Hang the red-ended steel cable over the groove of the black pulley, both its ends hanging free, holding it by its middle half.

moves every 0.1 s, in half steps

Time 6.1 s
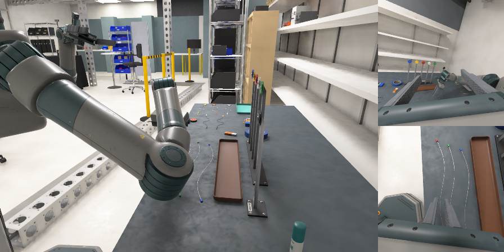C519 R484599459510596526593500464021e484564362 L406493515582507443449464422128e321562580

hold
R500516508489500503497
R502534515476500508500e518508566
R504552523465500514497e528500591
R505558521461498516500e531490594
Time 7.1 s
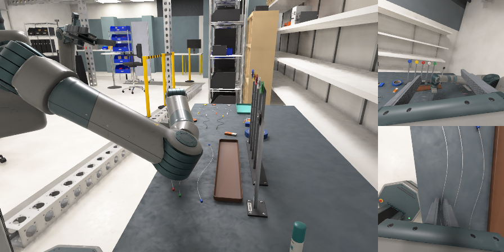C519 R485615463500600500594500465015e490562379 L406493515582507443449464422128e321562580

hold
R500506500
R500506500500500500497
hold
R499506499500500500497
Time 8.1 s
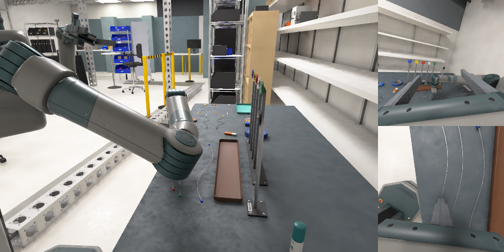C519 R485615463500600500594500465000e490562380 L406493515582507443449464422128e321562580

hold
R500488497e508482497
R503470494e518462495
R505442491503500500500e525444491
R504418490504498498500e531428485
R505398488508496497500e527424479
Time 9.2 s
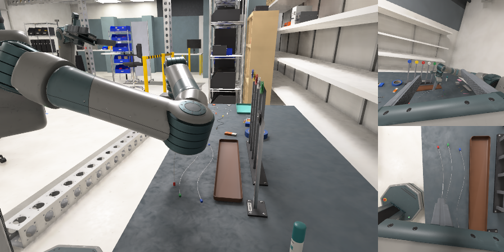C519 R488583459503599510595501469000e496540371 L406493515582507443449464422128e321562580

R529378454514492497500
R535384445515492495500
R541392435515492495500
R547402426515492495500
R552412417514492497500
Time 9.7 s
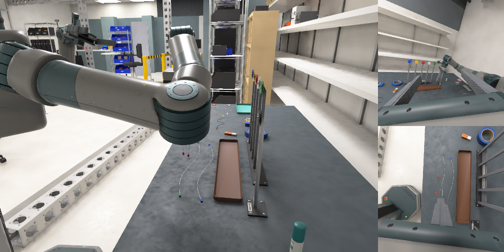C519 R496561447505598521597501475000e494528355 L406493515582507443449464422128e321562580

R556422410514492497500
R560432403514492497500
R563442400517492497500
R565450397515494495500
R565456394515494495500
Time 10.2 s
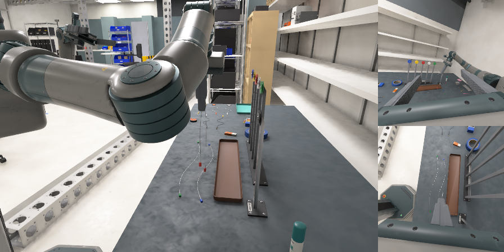C519 R509547428505595532598501481000e482517332 L406493515582507443449464422128e321562580

R565460394515494495500
R565460394515494495500
R564464396510494495500
R561466399
R554470409503498497500
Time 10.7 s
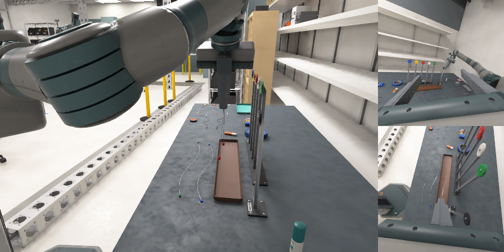C519 R522540407506591541599501485000e468505317 L406493515582507443449464422128e321562580

R545474422
R536478438
R524484454
R515488473
hold
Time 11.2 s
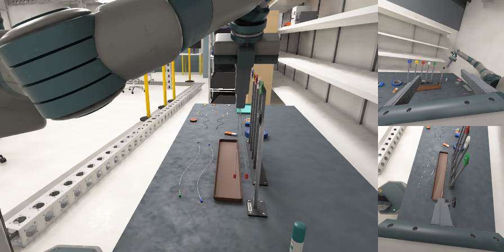C519 R530536395506591542599500485000e465503314 L407493515582507443449464422128e321562580

R500496494
hold
hold
hold
hold
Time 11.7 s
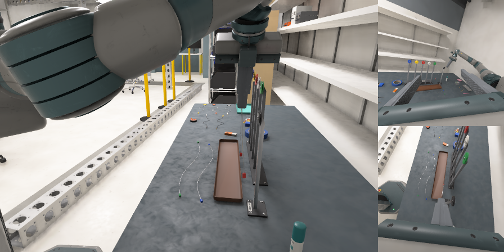C519 R530536394506591541599500485000e465503314 L406493515582507443449464422128e321562580

hold
R496496502
hold
hold
hold
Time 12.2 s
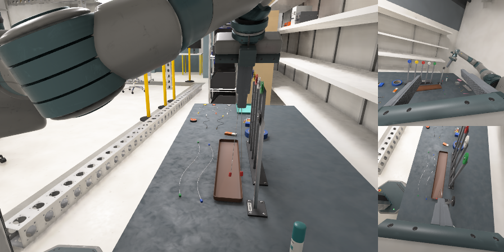C519 R530536394506591541599500485000e465503314 L406493515582507443449464422128e321562580

hold
hold
hold
hold
hold
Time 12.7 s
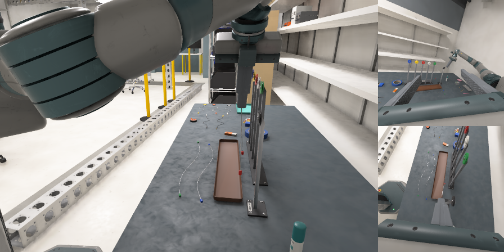C519 R530536394506591541599500485000e465503314 L406493515582507443449464422128e321562580

hold
R497498500
hold
hold
hold
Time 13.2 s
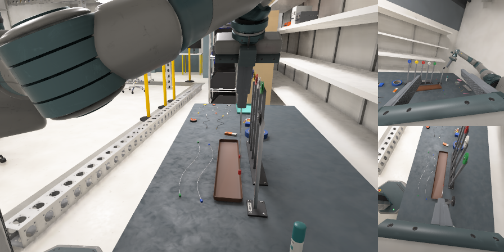C519 R530536394506591541599500485000e465503314 L406493515582507443449464422128e321562580

hold
hold
hold
hold
hold
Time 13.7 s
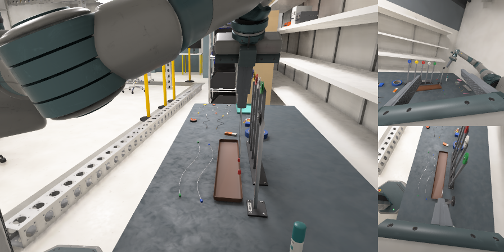C519 R530536394506591541599500485000e465503314 L406493515582507443449464422128e321562580

hold
hold
hold
hold
hold
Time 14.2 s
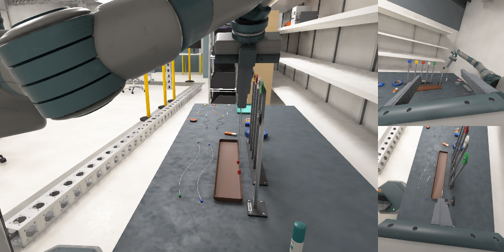C519 R530536394506591541599500485000e465503314 L406493515582507443449464422128e321562580

hold
hold
hold
hold
hold
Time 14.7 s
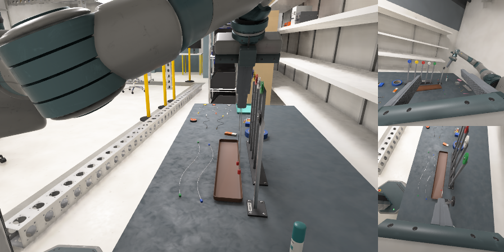C519 R530536394506591541599500485000e465503314 L406493515582507443449464422128e321562580

hold
hold
hold
hold
hold
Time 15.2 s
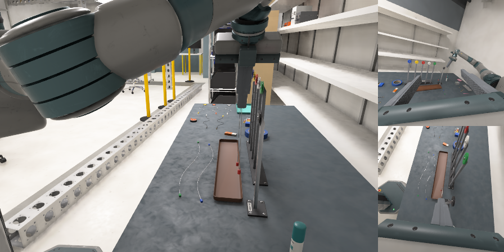C519 R530536394506591541599500485000e465503314 L406493515582507443449464422128e321562580

R507500498
R517502494
R529506489
R535508489
R538508486
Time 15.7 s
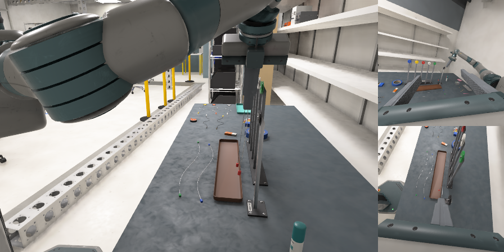C519 R535537393506591541599500485000e467504316 L406493515582507443449464422128e321562580

R536508487
R531506487
R525506491500498500500
hold
R507500495
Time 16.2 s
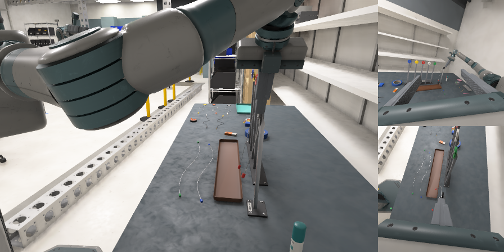C519 R541539390505591541599501486000e471508319 L407493515582507443449464422128e321562580

R501498499499500499500
hold
hold
hold
hold
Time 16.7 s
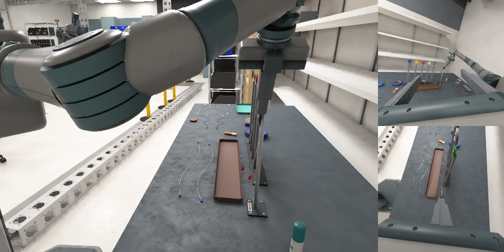C519 R542539390506591541599500486000e471508319 L406493515582507443449464422128e321562580

hold
hold
hold
hold
hold
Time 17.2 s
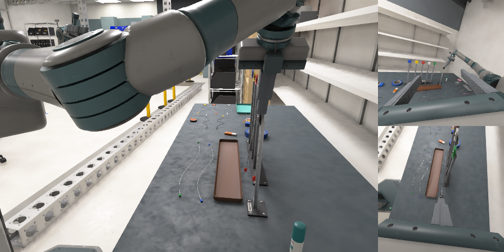C519 R542539390506591541599500486000e471508319 L406493515582507443449464422128e321562580

hold
hold
hold
R497500497
R497504494
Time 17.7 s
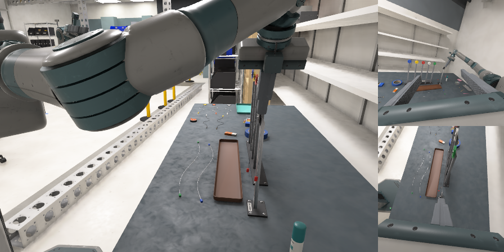C519 R542539390506591541599500486000e471508319 L406493515582507443449464422128e321562580

R497510489
R495512485
R494514480
R492514479
R494512480
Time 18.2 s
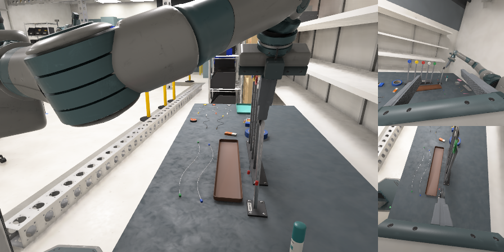C519 R541542387506591541599500486000e468506317 L406493515582507443449464422128e321562580

R495510482
R495508487
hold
hold
hold
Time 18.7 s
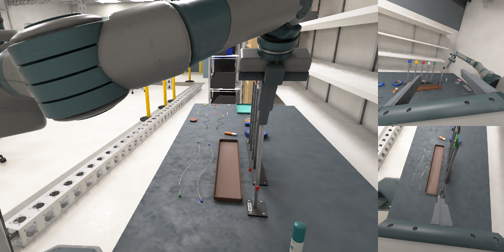C519 R541544385506591541599500486000e466504315 L406493515582507443449464422128e321562580

hold
hold
hold
hold
hold
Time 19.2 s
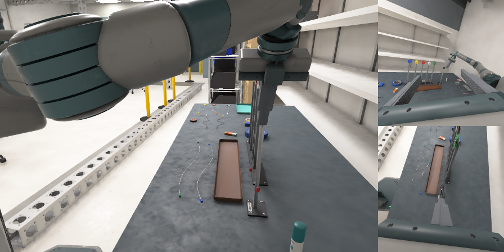C519 R541544385506591541599500486000e466504315 L406493515582507443449464422128e321562580

hold
hold
hold
hold
hold
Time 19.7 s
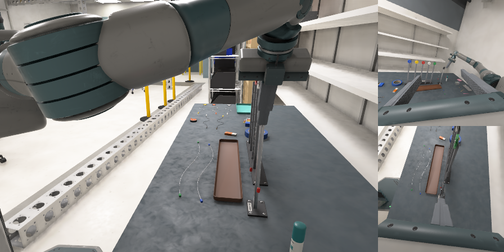C519 R541544385506591541599500486000e466504315 L406493515582507443449464422128e321562580

R497496500500500500530
hold
hold
hold
R496488496
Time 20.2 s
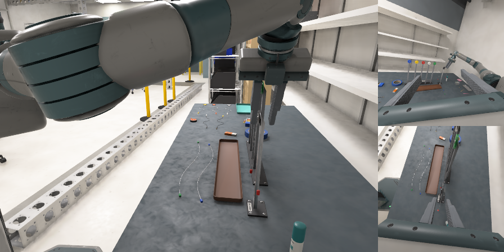C519 R541544385506591541599500486030e466504315 L407493515582507443449464422128e321562580

R494470489
R494446480
R493424472
R492408465
R490400464
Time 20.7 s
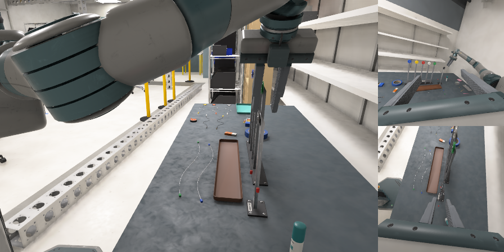C519 R541533381506591541599500486030e467504316 L406493515582507443449464422128e321562580

R490404464
R492414468
R492436476
R494462486
hold
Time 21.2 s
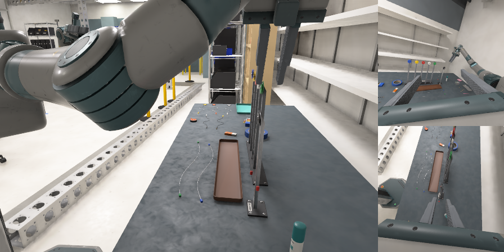C519 R540518375506591541599500486030e473508322 L407493515582507443449464422128e321562580

hold
hold
hold
hold
hold
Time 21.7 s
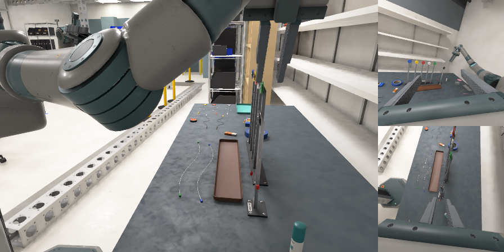C519 R540517375506591541599500486030e474509322 L406493515582507443449464422128e321562580

hold
hold
hold
hold
hold
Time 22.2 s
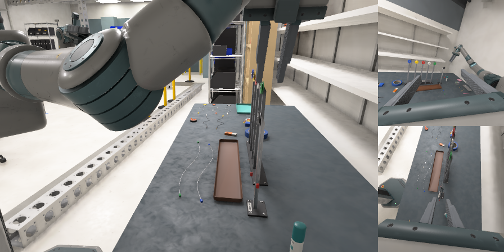C519 R540517375506591541599500486030e474509322 L406493515582507443449464422128e321562580

hold
hold
hold
hold
hold
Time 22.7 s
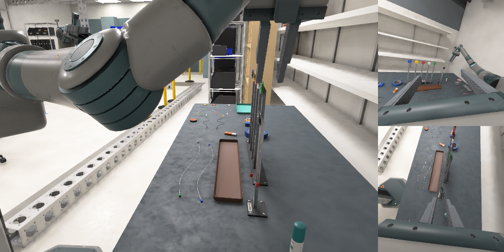C519 R540517375506591541599500486030e474509322 L406493515582507443449464422128e321562580

hold
hold
hold
hold
hold
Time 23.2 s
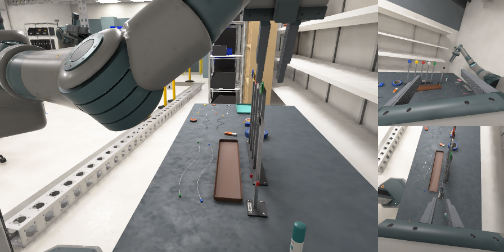C519 R540517375506591541599500486030e474509322 L406493515582507443449464422128e321562580

hold
hold
hold
hold
hold
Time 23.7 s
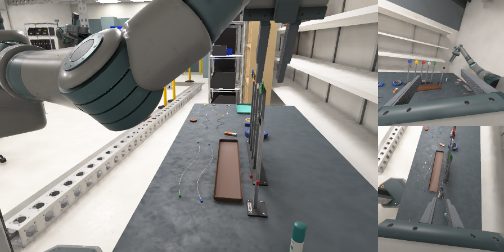C519 R540517375506591541599500486030e474509322 L406493515582507443449464422128e321562580

hold
hold
hold
hold
hold
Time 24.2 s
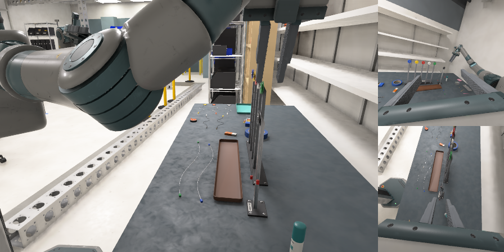C519 R540517375506591541599500486030e474509322 L406493515582507443449464422128e321562580

hold
hold
hold
hold
hold
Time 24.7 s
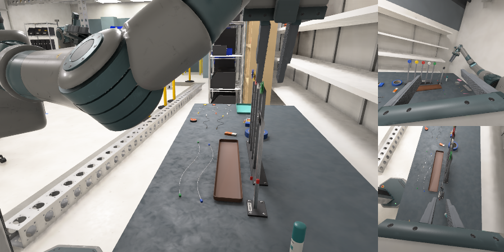C519 R540517375506591541599500486030e474509322 L406493515582507443449464422128e321562580

hold
hold
hold
hold
hold
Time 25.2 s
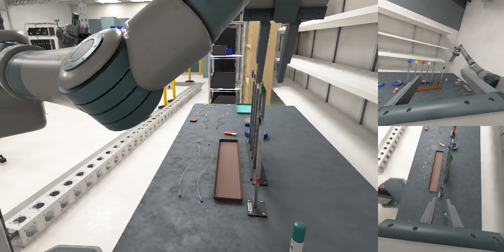C519 R540517375506591541599500486030e474509322 L406493515582507443449464422128e321562580

hold
hold
hold
hold
hold
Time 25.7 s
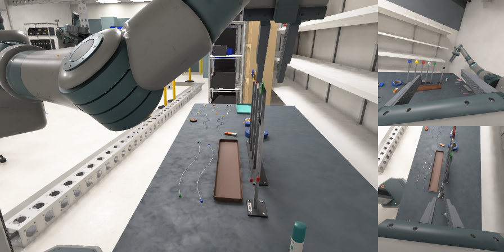C519 R540517375506591541599500486030e474509322 L406493515582507443449464422128e321562580

hold
hold
hold
hold
hold
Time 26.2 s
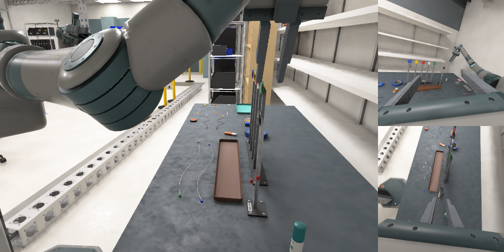C519 R540517375506591541599500486030e474509322 L406493515582507443449464422128e321562580

hold
hold
hold
hold
hold
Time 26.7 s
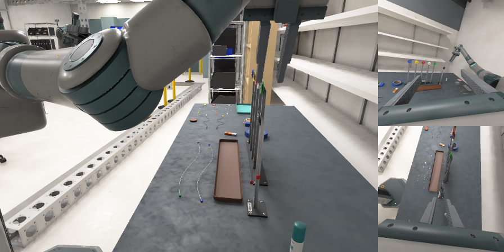C519 R540517375506591541599500486030e474509322 L406493515582507443449464422128e321562580

hold
hold
hold
hold
hold
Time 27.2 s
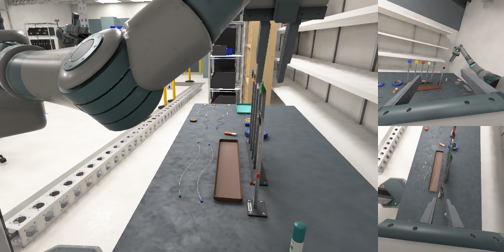C519 R540517375506591541599500486030e474509322 L406493515582507443449464422128e321562580

hold
hold
hold
hold
hold
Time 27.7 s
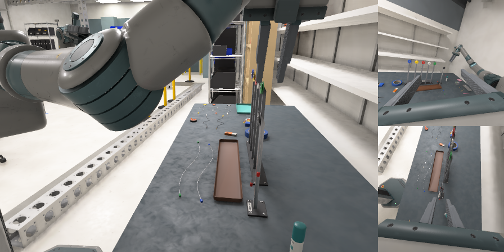C519 R540517375506591541599500486030e474509322 L406493515582507443449464422128e321562580

hold
hold
hold
hold
hold
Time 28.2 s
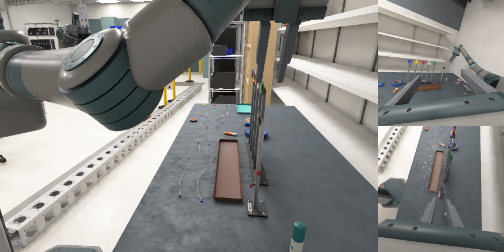C519 R540517375506591541599500486030e474509322 L406493515582507443449464422128e321562580

hold
hold
hold
hold
hold
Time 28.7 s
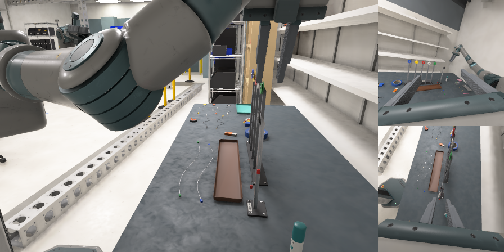C519 R540517375506591541599500486030e474509322 L406493515582507443449464422128e321562580

hold
hold
hold
hold
hold
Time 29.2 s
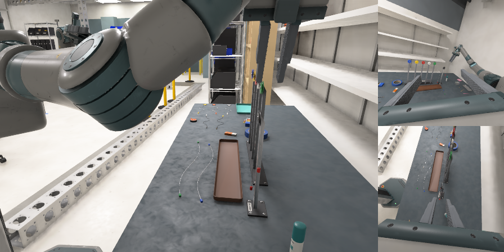C519 R540517375506591541599500486030e474509322 L406493515582507443449464422128e321562580

hold
hold
hold
hold
hold
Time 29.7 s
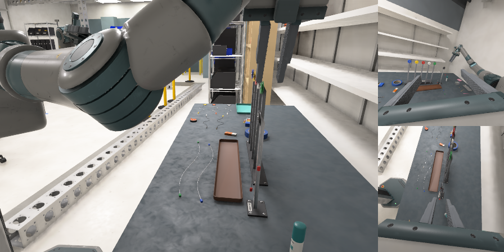C519 R540517375506591541599500486030e474509322 L406493515582507443449464422128e321562580

hold
hold
hold
hold
hold
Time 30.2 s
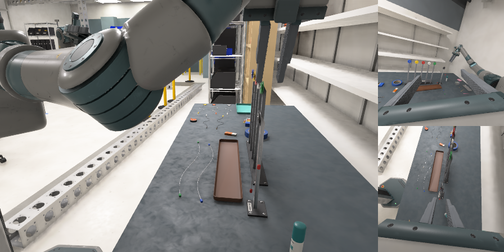C519 R540517375506591541599500486030e474509322 L406493515582507443449464422128e321562580

hold
hold
hold
hold
hold
